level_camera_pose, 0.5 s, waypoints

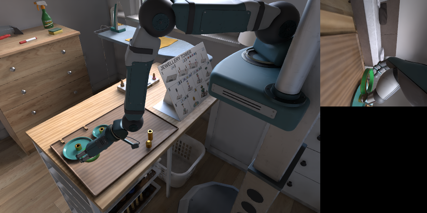R -278 640 537, -55 73 41, -65 -8 -75, 63, tips 15 7 124, 25 89 125, 6 80 124. Base. Camera 1534, 0 61 79, 100 0 0
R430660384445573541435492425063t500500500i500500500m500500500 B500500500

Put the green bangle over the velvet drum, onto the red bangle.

R436641409452573549423492436048t501506500i499493500 B500500499
